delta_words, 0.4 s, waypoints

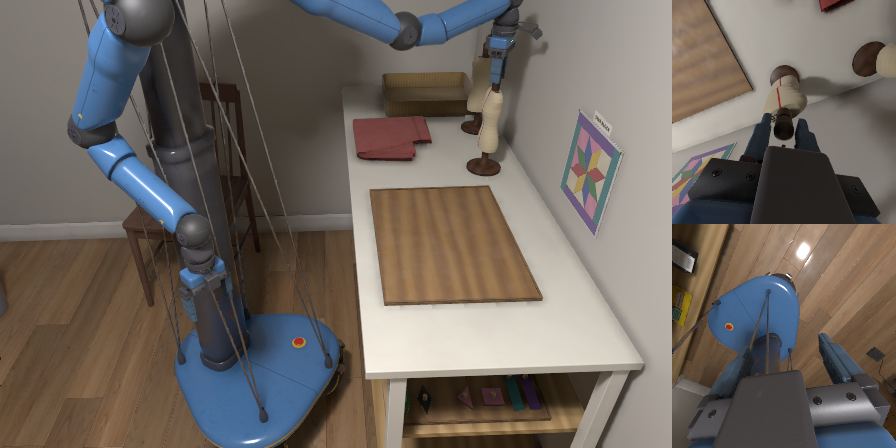R -332 912 946, 0 100 0, -70 0 -71, 94. L 463 573 1533, 0 100 0, 52 0 85, 36. Base. Camera 1683, -1 58 81, 100 3 0

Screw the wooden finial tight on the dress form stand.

R right 0 L right 0 close 14 B500500500
